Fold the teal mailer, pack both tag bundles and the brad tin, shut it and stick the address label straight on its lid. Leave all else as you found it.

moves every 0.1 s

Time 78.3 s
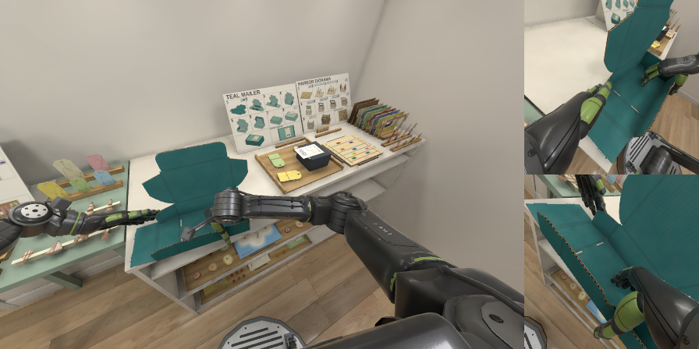C544 R466636324508599491435512575087t514494624i521597626m504595625r487599621l473596607e555596314 L407627310564568465479471406030t555396574i527356595m504346602r483358601l461379588e371568233

Ri501503500m501511502 Li502497494
Rm501512502 L500500502i500501499
Rm502513502 Li500501500
Rm502514501 Li500501501
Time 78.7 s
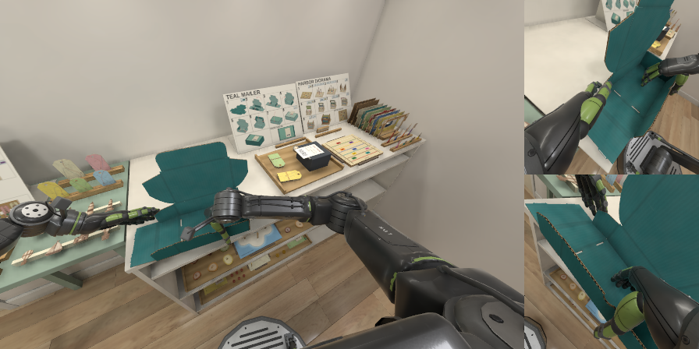C544 R466636324508599492435512575088t514494624i522600626m504595625r487599621l473596607e554596314 L407628311564568465479471406031t555396574i528355592m504346602r483358601l461379588e371568234

Ri500499500 Li500501501
Rm501516501 Li500501502
Rm501517501 Li500501503
R503508498
R503503498m501518500 Li500502503
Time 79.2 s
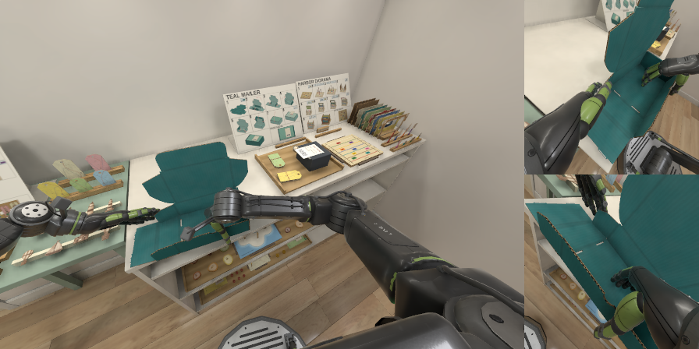C544 R466636324509599491435512575088t514494624i521599626m504597626r487599621l473596606e554595314 L407627311564568465479472406031t555396574i527355594m504346602r483358601l461379588e371568234

R501500501m501517499
R500498503m501516499 Li499502503
R499498505m501511498 L502499498
R499498506m500506499 L505499495i499502503
